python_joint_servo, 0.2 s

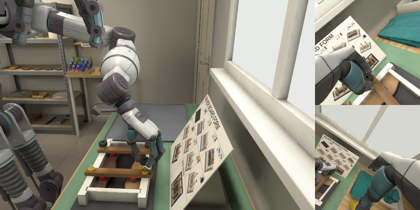R joints 74 94 -43 125 -96 76 -146, 498 -462 532, 0 0 -100, 100 0 0, 119, tips 21 -14 152, 30 130 154, 6 130 155. L joints 83 7 -102 92 37 -67 80, 622 -251 128, 0 0 -100, -94 35 0, 24, tips 21 -35 153, 34 -78 155, 9 -79 154. Torso joints 560. Base. Camera 699 -873 561, -5 93 -36, 100 5 -1
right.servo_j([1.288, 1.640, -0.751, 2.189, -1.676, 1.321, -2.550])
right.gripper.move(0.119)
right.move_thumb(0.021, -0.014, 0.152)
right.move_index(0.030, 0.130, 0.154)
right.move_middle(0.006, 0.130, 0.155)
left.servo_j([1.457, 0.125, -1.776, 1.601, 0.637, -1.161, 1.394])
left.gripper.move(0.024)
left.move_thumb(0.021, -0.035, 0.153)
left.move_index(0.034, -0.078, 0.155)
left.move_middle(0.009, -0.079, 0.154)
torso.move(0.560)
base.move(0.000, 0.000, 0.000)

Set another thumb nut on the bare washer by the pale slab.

right.servo_j([1.288, 1.641, -0.752, 2.190, -1.676, 1.319, -2.549])
left.servo_j([1.450, 0.112, -1.775, 1.591, 0.629, -1.164, 1.401])
left.gripper.move(0.009)
left.move_thumb(0.022, -0.052, 0.148)
left.move_index(0.033, -0.070, 0.152)
left.move_middle(0.009, -0.072, 0.151)
